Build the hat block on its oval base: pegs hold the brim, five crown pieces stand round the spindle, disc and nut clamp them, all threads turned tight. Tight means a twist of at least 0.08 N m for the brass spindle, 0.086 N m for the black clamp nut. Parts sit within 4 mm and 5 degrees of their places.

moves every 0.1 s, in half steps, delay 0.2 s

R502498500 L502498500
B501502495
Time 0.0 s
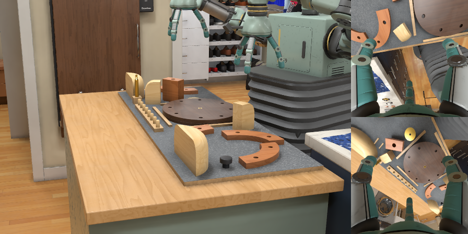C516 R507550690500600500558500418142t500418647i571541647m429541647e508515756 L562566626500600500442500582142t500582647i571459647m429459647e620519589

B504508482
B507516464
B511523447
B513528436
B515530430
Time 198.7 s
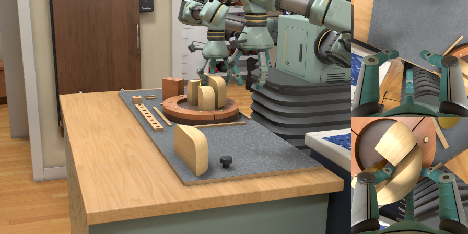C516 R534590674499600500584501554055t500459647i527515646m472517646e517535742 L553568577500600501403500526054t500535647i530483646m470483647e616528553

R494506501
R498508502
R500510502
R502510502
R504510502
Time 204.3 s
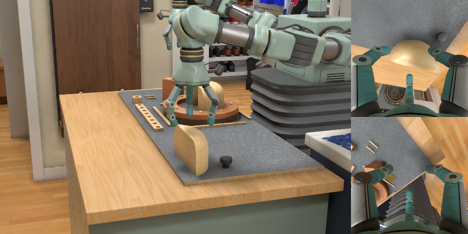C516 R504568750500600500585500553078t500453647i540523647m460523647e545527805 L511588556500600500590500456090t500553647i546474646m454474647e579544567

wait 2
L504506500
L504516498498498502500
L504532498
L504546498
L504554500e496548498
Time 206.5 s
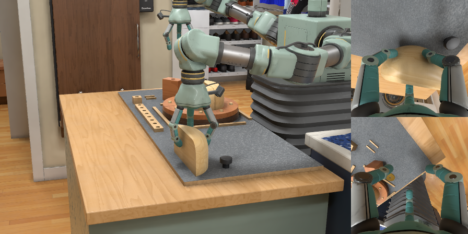C516 R504568750500600500585500553078t500453647i540523647m460523647e545527805 L511602556500600499590500457062t500540647i533483647m466481648e581554565

Lt500483495i482508493m521513492
hold
Li484504495m520514492
Li485502496m520515492
Li485501496
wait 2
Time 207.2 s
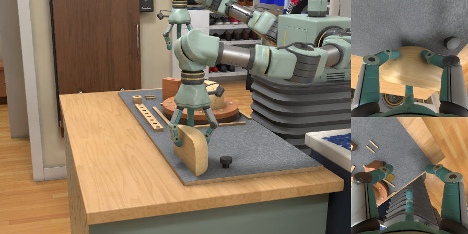C516 R504568750500600500585500553078t500453647i540523647m460523647e545527805 L511602556500600500590500457056t500535646i529486645m465479647e581554565

L504486500i485500496m520516492
L504474502500502500500
L503466514500514500500
L501466530500528500500
L501466554500550500500t500489497i487500497
L501468572500568500500
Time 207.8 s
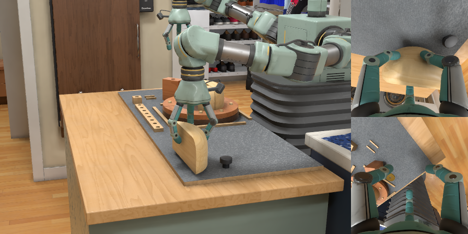C516 R504568750500600500585500553078t500453647i540523647m460523647e545527805 L511598558500600500587500451055t500534646i527485644m463480647e581552565

L499470586500584500500
L499474592500590500500
L498476594500592500500i488499497
L498476596500592500500
L500478597500594500500
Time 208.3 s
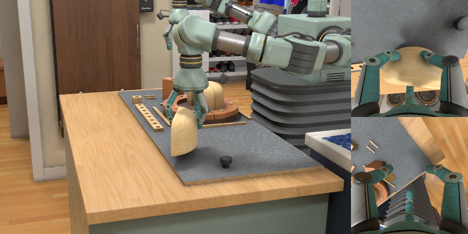C516 R504568750500600500585500553078t500453647i540523647m460523647e545527805 L510593574500600500549500413055t500534646i526484645m463480647e580548566

L500478597500594502500
L500480595500594500500
L498480594500592502500t499489497i489499498
L498482594500592500500
L498482594500592500500
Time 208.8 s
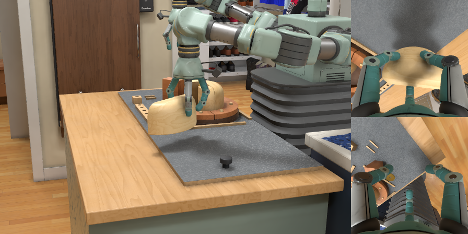C516 R504568750500600500585500553078t500453647i540523647m460523647e545527805 L509590594500600500484500401056t500534646i526484645m462480647e575543570

L498482594500592500500
L500484595502592500500
L500484595502594502500e464490543
L500486595502594502500t499490497i489498497m524515491
L500486595502594502500
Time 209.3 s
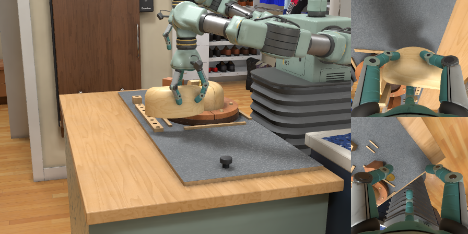C516 R504568750500600500585500553078t500453647i540523647m460523647e545527805 L508587613500600500427500432056t500534646i526483645m462480647e569539578

L498488594502592500500
L498488594502592500500
L499490592500592500500
L501492591500592502500
L499496586502588502500
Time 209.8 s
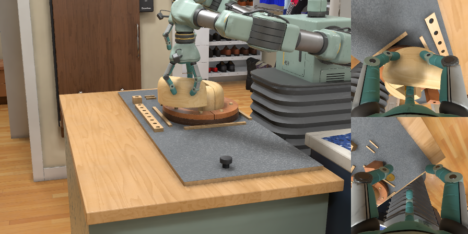C516 R504568751500600500585500553078t500453647i540523647m460523647e545527805 L508586631501600500401501485056t500534646i526483645m462480647e563537586

L500502576502576500500
L500506562502562500500
L502512540502542500500t499491497m525514491
L502516522502526502500
L503514510
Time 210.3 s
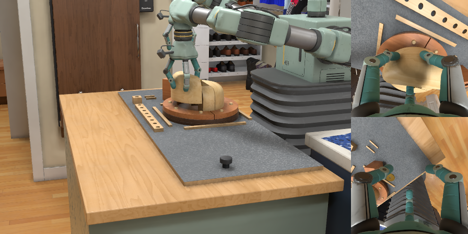C516 R504568751500600500585500553078t500453647i540523647m460523647e545527805 L507587647501600500408501540056t500534646i526483645m462480647e557534597

L504506502
hold
hold
hold
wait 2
L502496496
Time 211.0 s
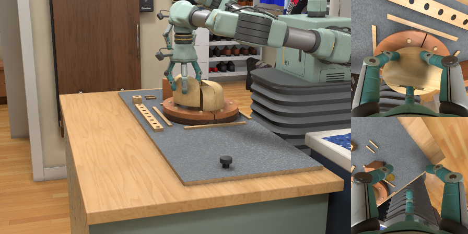C516 R504568751500600500585500553078t500453647i540523647m460523647e545527805 L507589649500600500412500547056t500533646i526483645m462480647e555535598

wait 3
L504496498
L508498501502502500500
L512500501502504502500
L516502502502506502500
L516502502502506504500
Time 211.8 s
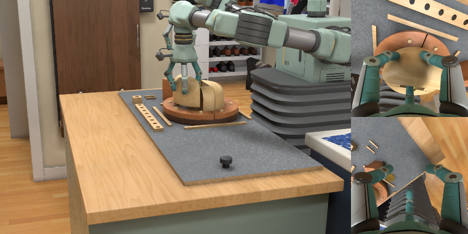C516 R504568751500600500585500553078t500453647i540523647m460523647e545527805 L507590649500600501412500548056t500533646i526483645m462480647e556535598

L516502504502506504500
L516502504
L516502504500504504500
L514504501500504502500
L510506501
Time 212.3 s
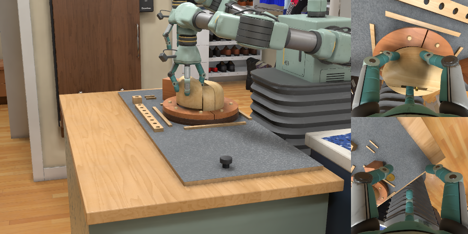C516 R504568751500600500585500553078t500453647i540523647m460523647e545527805 L509591650498600501414498551056t500533646i526483645m462480647e556536596

L506508499
L504510498
L504510498
L502510498t499491498i489499498m525513491
L502508498
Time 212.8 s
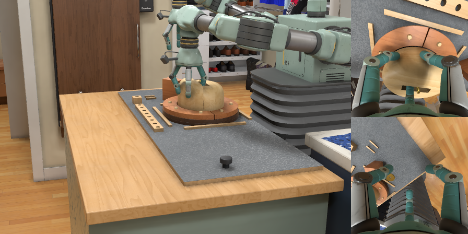C516 R504568751500600500585500553078t500453647i540523647m460523647e545527805 L510593650497600500415497552056t500534646i526483645m462480647e557538595

L500508498
L502508500
L502510500
hold
L502502498
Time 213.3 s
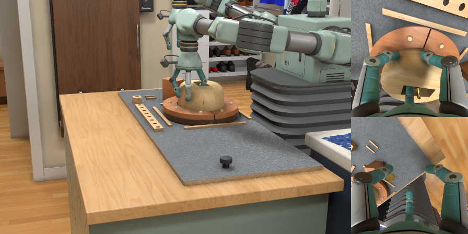C516 R504568751500600500585500553078t500453647i540523647m460523647e545527805 L510596650497600500415497552056t500533646i526483646m463479647e556539595

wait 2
Rt500499500i501501500m499501500
Rt500492502i507504502m493504502
Rt500481503i518510503m482510503
Rt500472500i525514500m478513501
Rt500478499i523513498m477513498
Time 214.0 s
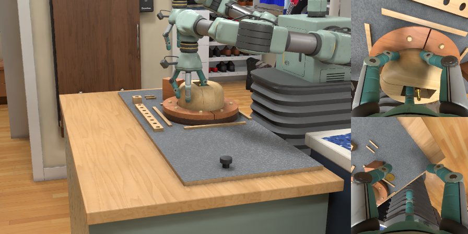C516 R504568751500600500585500553096t500443649i548528649m452528649e545527805 L510596650497600501415497552056t500533646i526483646m463479646e556540595

Rt500485497i514508497
Rt500493498
hold
hold
hold
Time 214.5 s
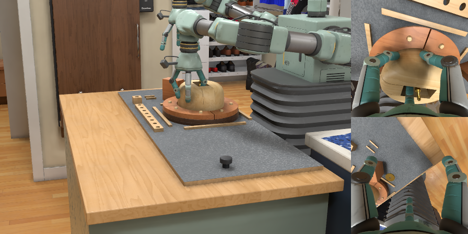C516 R504568751500600500585500553142t500419647i571541647m429541647e545527805 L510596650497600501415497552056t500533646i526483646m463479646e556540595

L502496498
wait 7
L502498498500500500500t499493498i491501498m520511494
Lt500497499i496500499m508504498
Lt500501500i501500500m499500500
Lt500502500i502499500m499499500
Lt500503500i503498500m498499500
Lt500504500i504497500m498498500
Lt500514500i512493500m491495500
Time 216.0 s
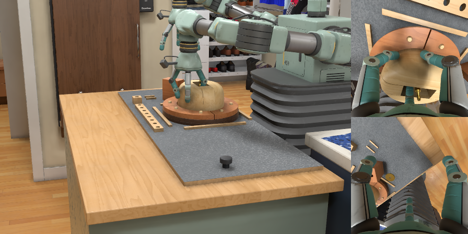C516 R504568751500600500585500553142t500418646i571541647m429541647e545527805 L510596650497600500415498552061t500536646i528482646m460478646e556540595

Lt500512500i512494500m493496500
Li509496501m497498500
Li505499501m502501500
Rt500504500i497498500m503499500 L504494498m504502500
R501500488500494500500t500513500i490494500m510494500 L504472498i501500500
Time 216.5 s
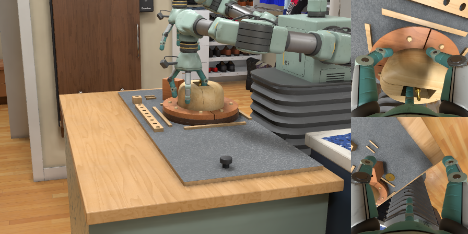C516 R504568751500600500585500553142t500418646i571541647m429541647e545527805 L510596650497600500415498552084t500549646i541476647m454474646e556540595

R498504476500486500500t500512500i490494500 L504442498500500502500
R494510457500474500500t500510500i491495499m508495499 L502416500
R490516443500464500500t500506500i491495499m508495499 L504406498
R487522430500454500500t500505500i490494500m509495500 L512420485
R484528420500446500500t500505500i489494500m510494500 L524442464
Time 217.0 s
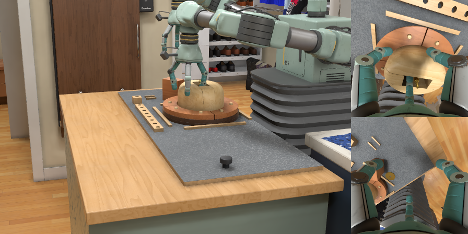C516 R503570745500600500578500563116t500434647i557533646m442533647e542526802 L510586650496600500415497552082t500549646i542476647m457476646e557533596

R483530412500442502500t500506500i489494500m510494500 L541460430
R483532410500442502500t500507500i490494500m510495500 L558468399500500498500
R483534410500444502500t500508500i489494498m510494500 L573470375
R485536412500444500500t500508500i490494494m510494496 L582472364
R484536418500446500500t500509500i490494490m510494492 L585474360500500498500
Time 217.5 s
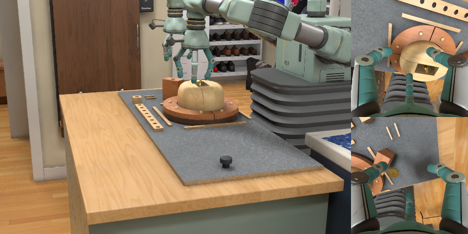C516 R499577728500600500548500588086t500444647i541524646m457525647e533526790 L518576636497600500415497552082t500549646i542476647m457476646e567526584

R486536424500450500500t500509500i495497494 L587476360
R488536436498458500500t500511495i496498494m504498494 L585478360
R491534449498466500500t500512491i498499497m504498495 L585480358498500496500
R495532465498476500500t500510492i498499498m502499498 L585480360
R496526478500484502500t500505500i494497497m507496495 L584482362
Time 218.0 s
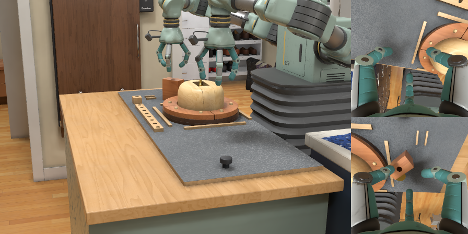C516 R496585713500600500516500599057t500460642i530517635m469518637e525529777 L535572607497600501415497552082t500549646i542476647m457476646e591525564

R499518488t500500499i500500499m500500499 L577482373
R500508496t500502497i501500500m500501500 L570486388
Rt500499498i503501501m498502501 L553488413
Rt500501497 L540490438
Rt500500498m499500500 L524492464498500498500
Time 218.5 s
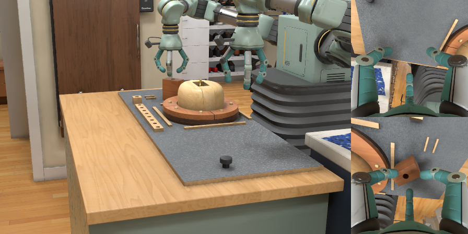C516 R495588710500600500509500600051t500466637i529516634m472517635e524531775 L551569582499600501415498552082t500549646i542476647m457475646e614527554

Rt500501498
L504498496
hold
hold
hold
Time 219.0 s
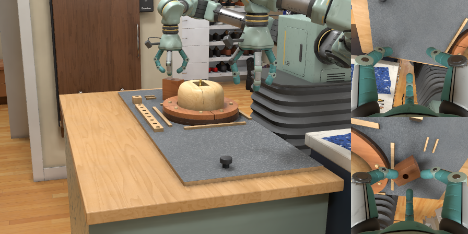C516 R495588710500600500509500600052t500466635i529517635m471517635e524531775 L553569577500600500415500552082t500549646i542476647m457475646e618527553

hold
L502496502
R502498504 L502496504
L499496506
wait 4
R502506500
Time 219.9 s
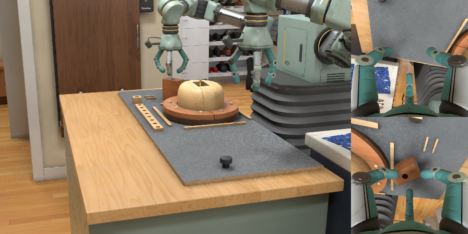C516 R495588710500600500509500600052t500466635i529517635m471517635e524531775 L553568578500600500415500552082t500549646i542476647m457475646e617527553

R502516500
R502526500500498500500
R502528500
R502524502
R502520502
hold
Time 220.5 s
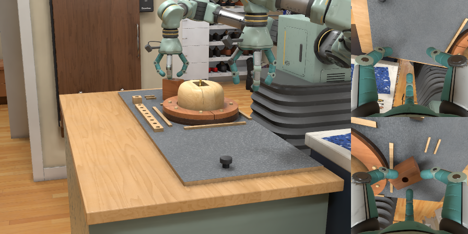C516 R495593710500600500508500600052t500466635i529517635m471517635e523533775 L553568578500600500415500552082t500549646i542476647m457475646e617527553

hold
hold
Rt500504498i496498498m503498498
Rt500505498m504498498
Rt500504498i496498498m504498498
Ri495497499m503498499
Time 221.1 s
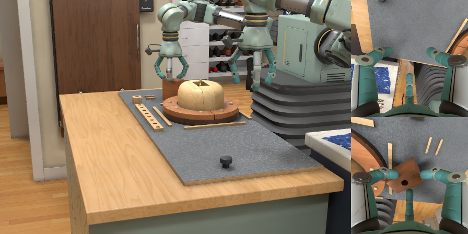C516 R495595710500600500508500600048t500468634i527516634m472516634e523534775 L553568578500600500415500552082t500549646i542476647m457475646e617527553

Rt500497501i499500499m501499499
Rt500501500i496498498m505497497
Ri496498498
Rt500503499i495497498m505497498
Rm506496497
Rt500504498i494497498m506495497
Rt500505498m507495497
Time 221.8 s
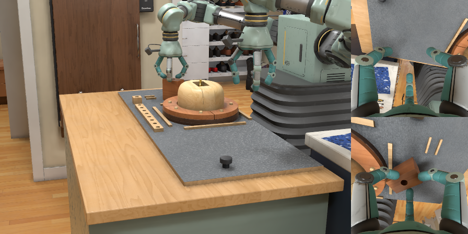C516 R495595710500600500508500600043t500469634i524514632m475515632e523534775 L553568578500600500415500552082t500549646i542476647m457475646e617527553

Ri493496497m508494496
Rt500506497i492496497
R502492500i492495496m509493495
R502482500t500507497i491495496m510493495
R504458498t500508496m511492494
R507428495498504500500
R512402485500508500500
R519384468500514500500
R531382449500522500500
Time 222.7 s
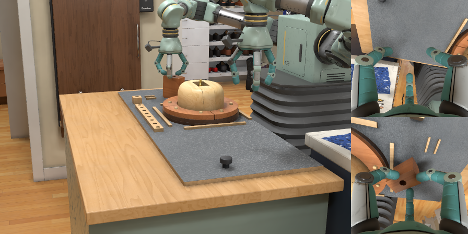C516 R495588710500600500509500600041t500469634i522512631m476515632e524529774 L553568578500600500415500552082t500549646i542476647m457475646e617527553

R541390430500530500500
R551404415500538500500t500509496m510491494
R556420405500542500500
R559436397500546500500
R561450394500548500500
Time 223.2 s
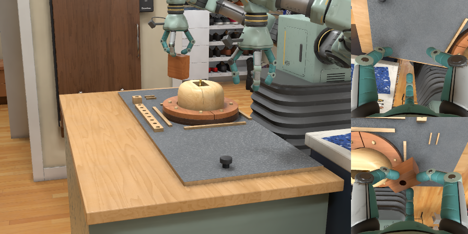C516 R501568699500600500524500597041t500469634i522512631m476515632e525518765 L553568578500600500415500552082t500549646i542476647m457475646e617527553

R563466392500548500500m510490493
R563478392498548500500
R558492403498544500500
R548504418498536500500
R536514443498526500500
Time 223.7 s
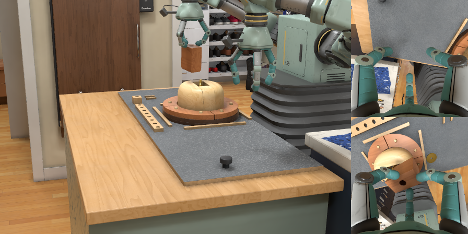C516 R515558675500600501558500582040t500468634i521512631m476515632e525512742 L553569577500600500415500552082t500549646i542476647m457475646e617527553

R522524466498516500500t500509495i494498497m510489493
R511522487
R506514497
hold
hold
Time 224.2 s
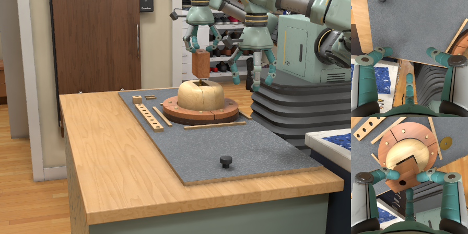C516 R521561665500600500569500572040t500468634i521512631m475514633e525514735 L553568577500600500415500552082t500549646i542476647m457475646e617527553

hold
R502498504i495498498m510489493
R501500506496498500500
R501502510494498499500
R501504510492498501500
R501506510
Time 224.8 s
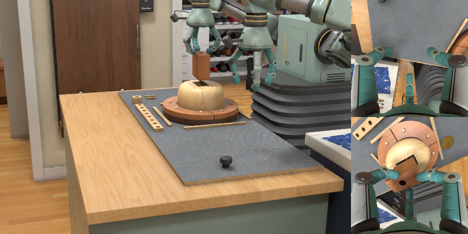C516 R521563665500600499569501572040t500468634i521512631m475514633e524515736 L553568577500600500415500552082t500549646i542476647m457475646e617527553

R501508506
R502510504t500510495i496499499m510488493
R502512502
R502512502
R502512502
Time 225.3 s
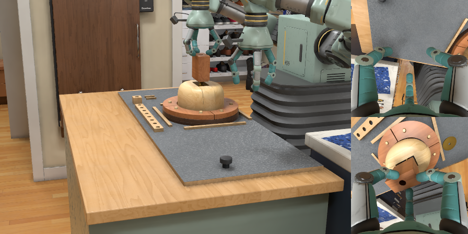C516 R521564666499600496569503573040t500468634i521512631m475514633e523517738 L553568578500600500415500552082t500549646i542476647m457475646e617527553

R502512504
R504512504
R504512504
R504512502
R502512502
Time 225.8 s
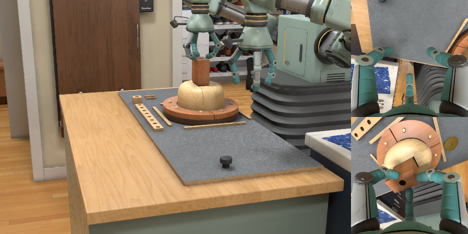C516 R520568666499600496569503572040t500468634i521512632m475514633e522519738 L553568577500600500415500552082t500549646i542476647m457475646e617527553

R502512502i498498499m510488493
R502512502
R502512502
R502512502
R502512502
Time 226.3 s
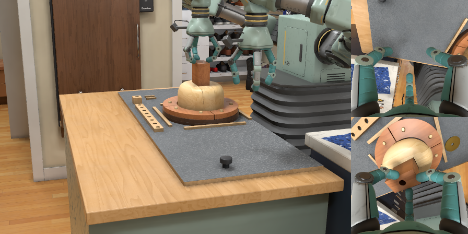C516 R521571666499600496569503573040t500468634i521512632m475514633e521521738 L553568577500600500415500552082t500549646i542476647m457475646e617527553

R502512502
R500512502
R500512502
R502512502
R502512502
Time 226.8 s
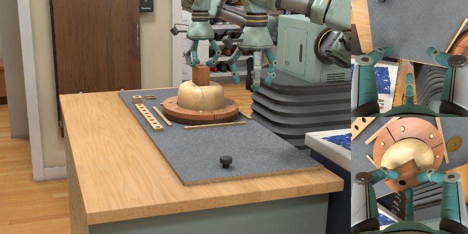C516 R521574666499600496569503573040t500468634i521512632m475514633e520523738 L553568577500600500415500552082t500549646i542476647m457475646e617527553

R502512502
R502512502t500510494i499499500
R502512502
R502512502
R502512502
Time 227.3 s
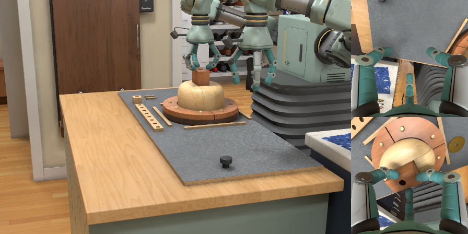C516 R521577666499600496569503572040t500468634i521512631m475514633e520525738 L553568577500600500415500552082t500549646i542476647m457475646e617527553

R502512502
R502512502
R502512502
R502512502
R502512502
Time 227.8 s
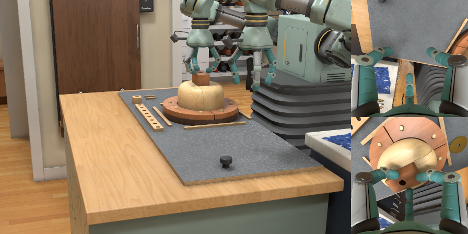C516 R521580666499600496569503573040t500468634i521512632m475514633e519527738 L553568577500600500415500552082t500549646i542476647m457475646e617527553

R502512502
R502512502
R502512502
R502512502
R502512502
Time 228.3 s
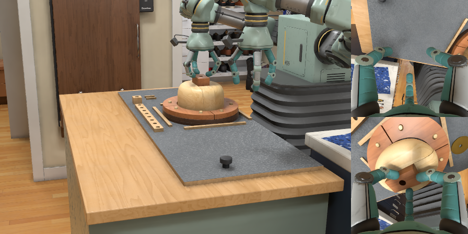C516 R521583666499600496569503572041t500468634i521512632m475514633e518529738 L553568577500600500415500552082t500549646i542476647m457475646e617527553

R502512502
R502512500
R502512500
R502512500
R502512502
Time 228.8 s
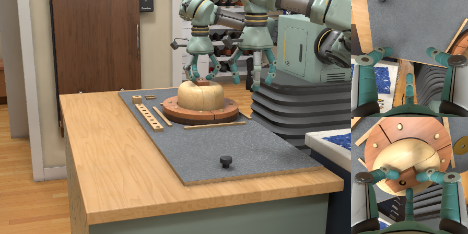C516 R521586666500600496569503572041t500468634i521512632m475514633e518531738 L553568577500600500415500552082t500549646i542476647m457475646e617527553

R502510502
hold
hold
Rt500508495i500498500m510491493
Rt500504498i500499500m504495497
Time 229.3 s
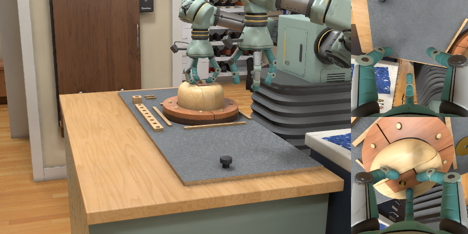C516 R521588666499600496569503572041t500468634i521512632m475514633e517533738 L553568577500600500415500552082t500549646i542476647m457475646e617527553

Rt500500501i500501500m499500500
Rt500498502i501501500m498501500
Rt500497504i503502500m497501500
R502500502t500492508i504502500m496502502
Rt500491508i509505506m494503506
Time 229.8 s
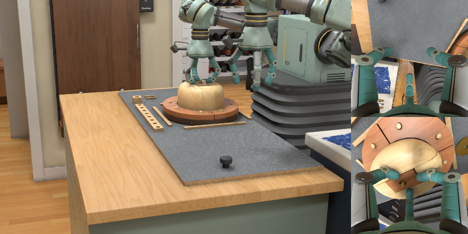C516 R521588666499600496569503572041t500468634i521512632m475515633e517533738 L553568577500600500415500552082t500549646i542476647m457475646e617527553

Rt500487508i508505507m495503506
Rt500490503i506504505
Rt500491501i504503503
Rt500494499i505503503m497502502
Rt500496499
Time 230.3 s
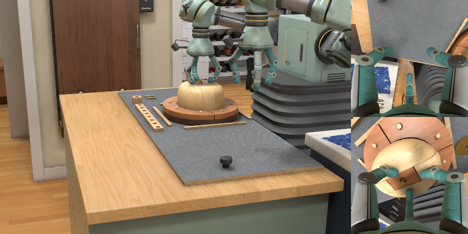C516 R521587666499600495569504572055t500463639i529517637m470518638e517532739 L553568578500600500415500552082t500549646i542476647m457475646e617527553

Rt500498498i506503503m496501502
Rt500500499i507503504
Rt500503501m495501503 L502496502
R502494502t500504501i508503504
R502474504t500504500i506502502m497500501e502494498
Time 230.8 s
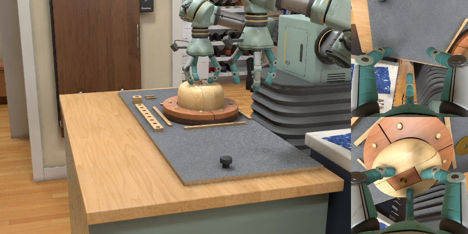C516 R521587666499600496569503573058t500459637i529518637m470519638e517532738 L553568577500600500415500552082t500549646i542476647m457475646e617527553

R501460514t500503499i504501501m498500500
R499456530i500500499m501499498
R498462562500500500500t500501499i497499498m502499498
R496476596
R493494626502500500500i498499499
